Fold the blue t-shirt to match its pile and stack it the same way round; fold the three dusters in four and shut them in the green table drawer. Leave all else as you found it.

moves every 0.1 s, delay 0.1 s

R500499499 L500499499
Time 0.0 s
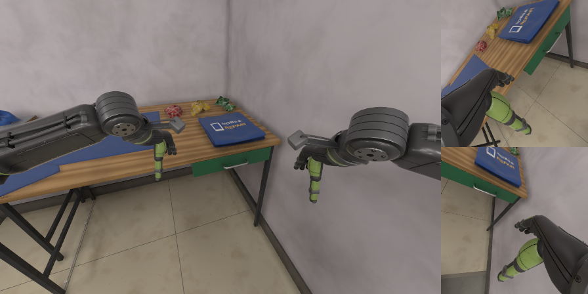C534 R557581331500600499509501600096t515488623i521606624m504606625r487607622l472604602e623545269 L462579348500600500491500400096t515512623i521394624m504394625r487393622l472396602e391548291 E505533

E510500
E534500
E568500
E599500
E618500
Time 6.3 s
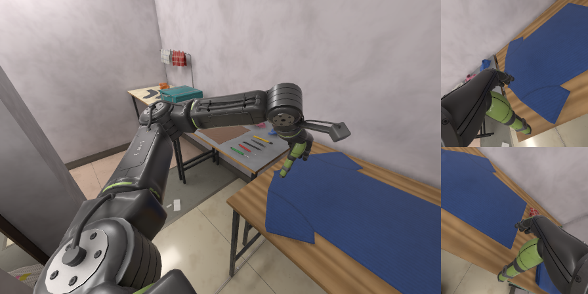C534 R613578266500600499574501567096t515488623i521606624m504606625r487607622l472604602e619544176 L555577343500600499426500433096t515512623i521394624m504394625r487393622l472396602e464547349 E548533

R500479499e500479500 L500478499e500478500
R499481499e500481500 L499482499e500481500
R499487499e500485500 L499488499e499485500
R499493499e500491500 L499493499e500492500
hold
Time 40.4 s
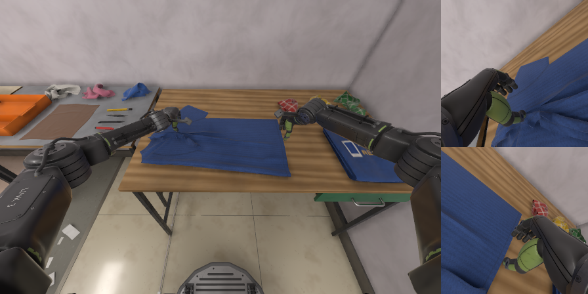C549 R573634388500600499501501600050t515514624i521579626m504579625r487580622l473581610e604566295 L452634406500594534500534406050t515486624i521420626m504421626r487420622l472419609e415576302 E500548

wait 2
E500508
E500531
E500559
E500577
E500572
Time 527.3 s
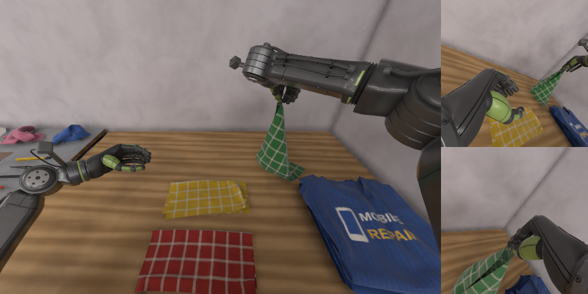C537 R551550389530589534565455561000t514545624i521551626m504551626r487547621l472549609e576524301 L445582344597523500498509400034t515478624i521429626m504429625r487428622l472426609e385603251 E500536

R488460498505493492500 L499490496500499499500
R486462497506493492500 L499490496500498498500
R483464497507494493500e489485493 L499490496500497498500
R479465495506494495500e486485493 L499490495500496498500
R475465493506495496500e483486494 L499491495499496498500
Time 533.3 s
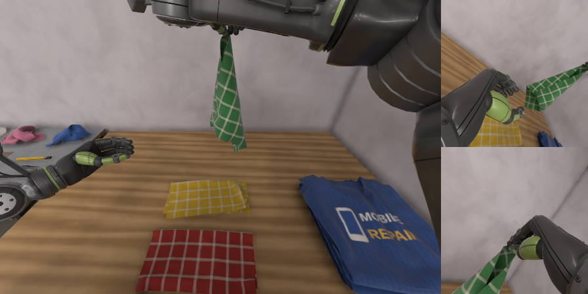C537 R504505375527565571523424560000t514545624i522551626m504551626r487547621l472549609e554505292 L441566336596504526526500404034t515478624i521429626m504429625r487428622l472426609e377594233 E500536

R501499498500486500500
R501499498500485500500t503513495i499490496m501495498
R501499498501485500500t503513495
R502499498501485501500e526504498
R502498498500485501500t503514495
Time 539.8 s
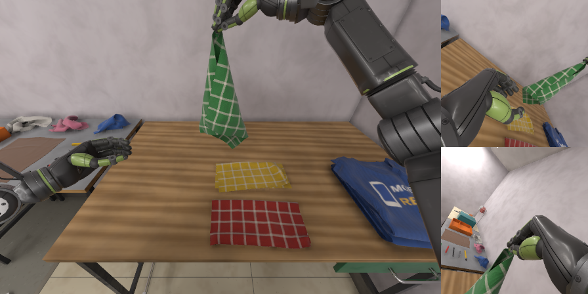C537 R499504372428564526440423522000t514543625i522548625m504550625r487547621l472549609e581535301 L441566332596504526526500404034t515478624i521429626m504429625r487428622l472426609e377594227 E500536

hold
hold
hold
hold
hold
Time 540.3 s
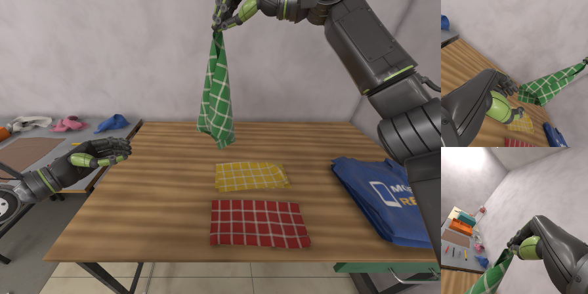C537 R499504372428564526440423522000t514543625i522548625m504550625r487547621l472549609e581535301 L441566332596504526526500404034t515478624i521429626m504429625r487428622l472426609e377594227 E500536

hold
hold
hold
hold
hold
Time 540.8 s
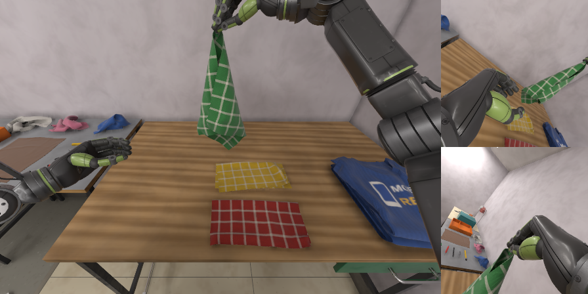C537 R499504372428564526440423522000t514543625i522548625m504550625r487547621l472549609e581535301 L441566332596504526526500404034t515478624i521429626m504429625r487428622l472426609e377594227 E500536

hold
hold
hold
hold
hold
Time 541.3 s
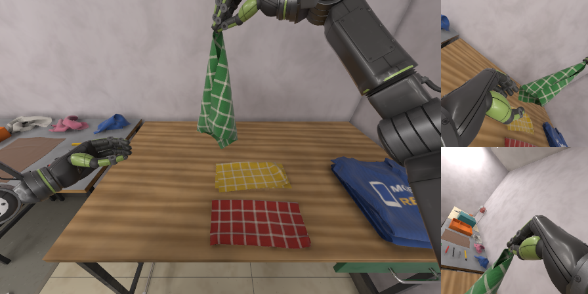C537 R499504372428564526440423522000t514543625i522548625m504550625r487547621l472549609e581535301 L441566332596504526526500404034t515478624i521429626m504429625r487428622l472426609e377594227 E500536

hold
hold
hold
hold
hold
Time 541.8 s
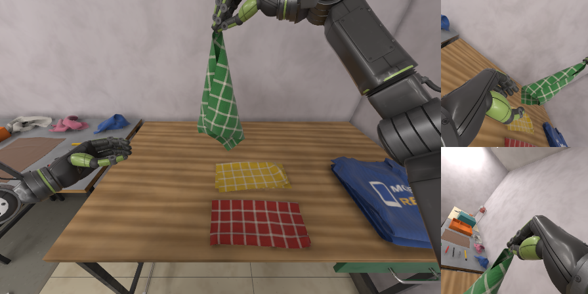C537 R499504372428564526440423522000t514543625i522548625m504550625r487547621l472549609e581535301 L441566332596504526526500404034t515478624i521429626m504429625r487428622l472426609e377594227 E500536

hold
hold
hold
hold
hold
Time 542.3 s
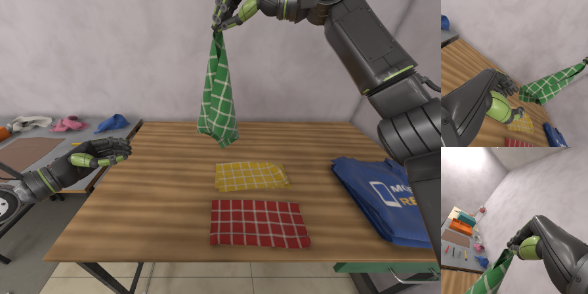C537 R499504372428564526440423522000t514543625i522548625m504550625r487547621l472549609e581535301 L441566332596504526526500404034t515478624i521429626m504429625r487428622l472426609e377594227 E500536

hold
hold
hold
hold
hold
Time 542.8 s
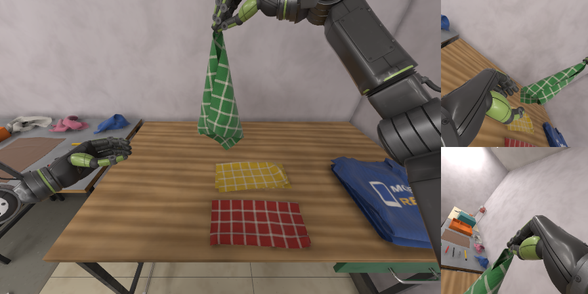C537 R499504372428564526440423522000t514543625i522548625m504550625r487547621l472549609e581535301 L441566332596504526526500404034t515478624i521429626m504429625r487428622l472426609e377594227 E500536

hold
hold
hold
hold
hold
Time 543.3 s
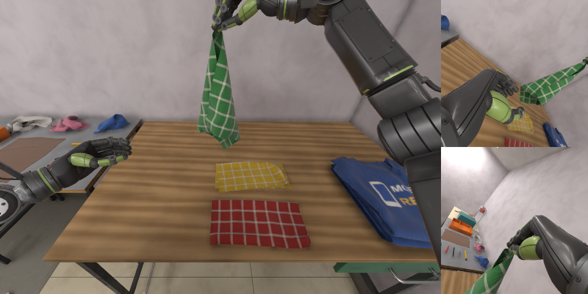C537 R499504372428564526440423522000t514543625i522548625m504550625r487547621l472549609e581535301 L441566332596504526526500404034t515478624i521429626m504429625r487428622l472426609e377594227 E500536

hold
hold
hold
hold
hold
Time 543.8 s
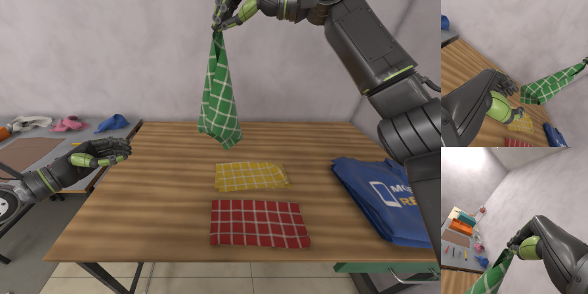C537 R499504372428564526440423522000t514543625i522549625m504550625r487547621l472549609e581535301 L441566332596504526526500404034t515478624i521429626m504429625r487428622l472426609e377594227 E500536

hold
hold
hold
hold
hold
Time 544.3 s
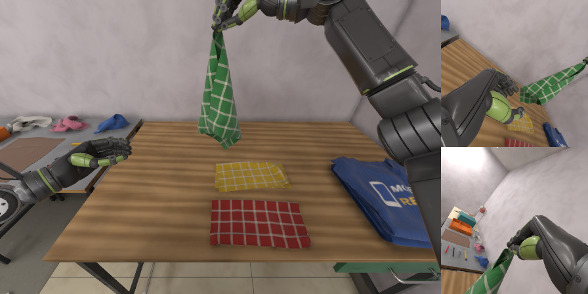C537 R499504372428564526440423522000t514543625i522549625m504550625r487547621l472549609e581535301 L441566332596504526526500404034t515478624i521429626m504429625r487428622l472426609e377594227 E500536

hold
hold
hold
hold
hold
hold
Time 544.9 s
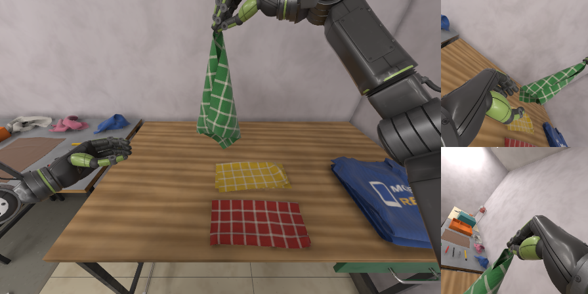C537 R499504372428564526440423522000t514543625i522549625m504550625r487547621l472549609e581535301 L441566332596504526526500404034t515478624i521429626m504429625r487428622l472426609e377594227 E500536

hold
hold
hold
hold
hold
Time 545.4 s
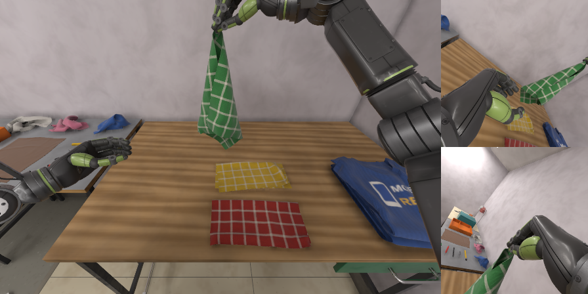C537 R499504372428564526440423522000t514543625i522549625m504550625r487547621l472549609e581535301 L441566332596504526526500404034t515478624i521429626m504429625r487428622l472426609e377594227 E500536

hold
hold
hold
hold
hold
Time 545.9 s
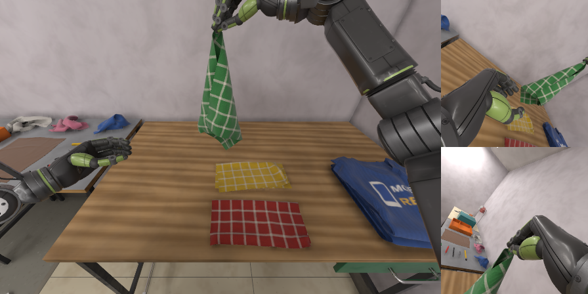C537 R499504372428564526440423522000t514543625i522549625m504550625r487547621l472549609e581535301 L441566332596504526526500404034t515478624i521429626m504429625r487428622l472426609e377594227 E500536

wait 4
R500502494501499498500 L501502497
R499503491501499495500 L502503497
R497503488501498491500 L503504496
R497503485502497489500 L503504496
R496504484502496488500 L503505496500500499500
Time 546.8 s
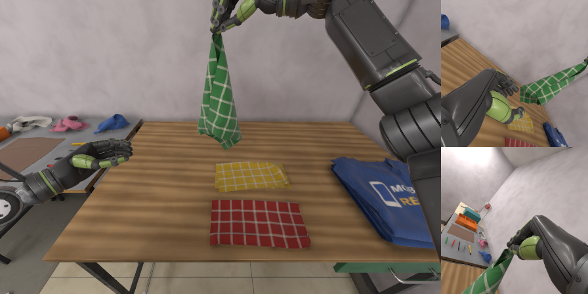C537 R498505369433570525432429519000t514543625i522549625m504550625r487547621l472549609e580533300 L441567332596504526526500404034t515478624i521429626m504429625r487428622l472426609e377595227 E500536

R495504485502496488500 L503505497
R495504485501496488500 L503505497
R496504485501496488500 L503505497
R496505484502496488500 L504505496501500499500
R496505484502496488500 L504505496
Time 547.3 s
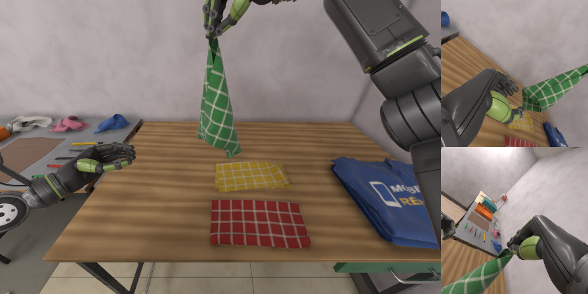C537 R496508362449583523417445511000t514543625i522549625m504550625r487547621l472549609e576526299 L443569332596503526526500404034t515478624i521429626m504429625r487428622l472426609e378596226 E500536

R496504484502497488500 L504505497
R495505485502497488500 L503504497
R495505485502496488500 L503504497
R495505485502496488500 L503505496500500499500
R496505484502496488500 L503505496
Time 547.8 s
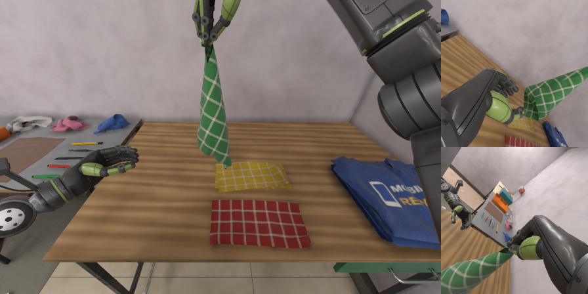C537 R493510355467591523406465503000t514544624i522549625m504550625r487547621l472549609e570520297 L444572331596502526526500404034t515478624i521429626m504429625r487428622l472426609e379598226 E500536

R496506484501496488500 L504505497
R496506484501497488500 L504505497
R495506485502497488500e478490495 L503505497
R495506484502496488500 L503505497500500499500
R496505484502496489500 L503505497
